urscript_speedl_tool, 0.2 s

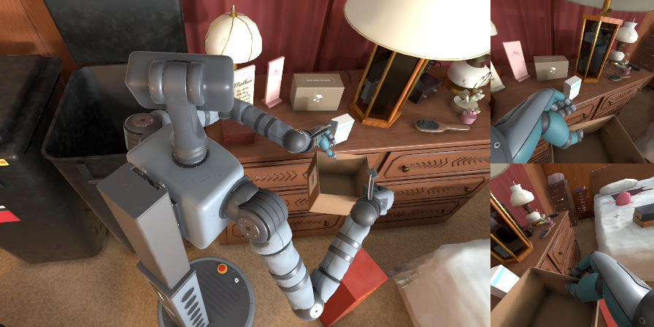R 409 784 551, -5 61 79, 100 8 0, 0, tips 15 40 124, 21 52 125, 5 52 124, -12 52 121, -27 51 109. L 301 728 663, 68 73 -5, -7 1 -100, 39, tips 15 -20 125, 21 -74 126, 4 -74 126, -12 -74 122, -27 -77 109. Camera 1696, 2 77 63, 100 -3 0

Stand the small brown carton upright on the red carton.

speedl(in_tool([-0.066, 0.041, -0.006, -0.09, -0.04, 0.09]), a=5) # right
rq_move(255) # right
set_thumb([0.000, 0.000, 0.000]) # right
set_index([0.000, 0.000, 0.000]) # right
set_middle([0.000, 0.000, 0.000]) # right
set_ring([0.000, 0.000, 0.000]) # right
set_little([0.000, 0.000, 0.000]) # right
speedl(in_tool([-0.036, -0.076, -0.089, 0.12, -0.01, -0.13]), a=5) # left
rq_move(151) # left
set_thumb([0.000, 0.000, 0.000]) # left
set_index([0.000, 0.000, 0.000]) # left
set_middle([0.000, 0.000, 0.000]) # left
set_ring([0.000, 0.000, 0.000]) # left
set_little([0.000, 0.000, 0.000]) # left
